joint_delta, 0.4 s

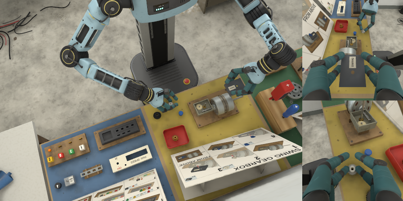R joints 18 55 -37 115 -101 53 -127, 447 -121 37, 25 67 -70, 94 -35 0, 11, tips 19 -14 131, 19 13 131, -19 14 131, -19 -16 131. L joints 42 28 -22 90 -99 98 -144, 518 116 162, -1 -69 -73, -100 1 0, 36, tips 19 26 131, 19 -26 131, -19 -33 132, -19 33 132. Torso joints 666. Base. Camera 826 -289 1165, -35 7 -93, 35 93 -7

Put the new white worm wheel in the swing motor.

R500500500500499500501490t500509500i500492500m500498499r500501500 L500500500500500500500501t500499500i500500500m500543482r500456481 B500500500
